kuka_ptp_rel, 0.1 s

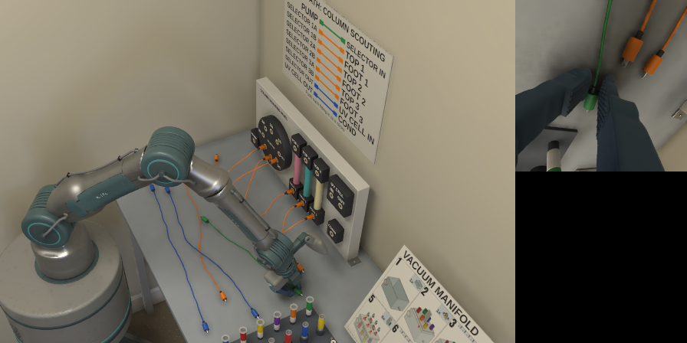R joints 45 48 97 37 26 9, 525 -399 11, 34 2 -94, 94 7 35, 13. Torso joints 161. Base. Camera -201 -1169 1451, 44 58 -69, 79 -61 0

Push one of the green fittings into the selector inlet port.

GRIP(13.7)
